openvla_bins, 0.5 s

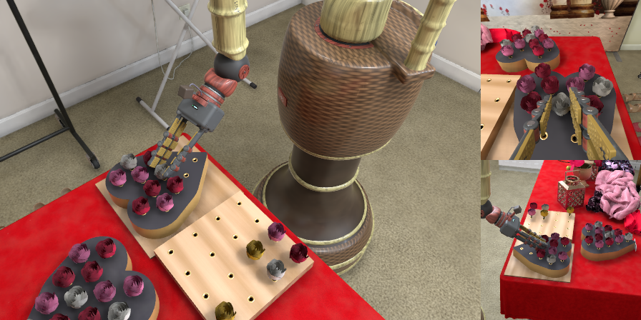R -175 11 854, -56 83 2, -74 -51 45, 31. Camera 747, 0 -65 -76

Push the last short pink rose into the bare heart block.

128 128 128 128 128 128 88
